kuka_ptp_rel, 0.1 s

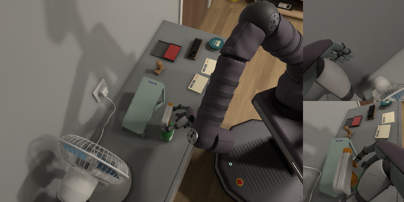R joints -3 37 18 103 99 -86 37, 585 -218 180, 74 -38 -56, -61 -74 -30, 53, tips 15 -5 140, 15 90 141, 7 37 66, -9 37 57, -23 35 52. L joints 88 38 103 139 17 -43 11, 588 184 347, 70 -70 -13, -71 -69 -10, 114, tips 15 24 137, 21 -109 141, 4 -109 140, -13 -110 136, -28 -111 118. Torso joints 521. Camera 689 104 1006, -8 -46 -89, -94 32 -8

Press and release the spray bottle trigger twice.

R: PTP_REL {A1 -0.07, A2 0.02, A3 -0.06, A4 -0.02, A5 0.00, A6 -0.19, A7 -0.15}
R: GRIP(54.0)
R: SET_thumb({thumb_x -0.1, thumb_y -3.9, thumb_z 0.3})
R: SET_index({index_x -0.5, index_y 3.7, index_z -0.1})
R: SET_ring({ring_x 0.0, ring_y -0.5, ring_z 1.0})
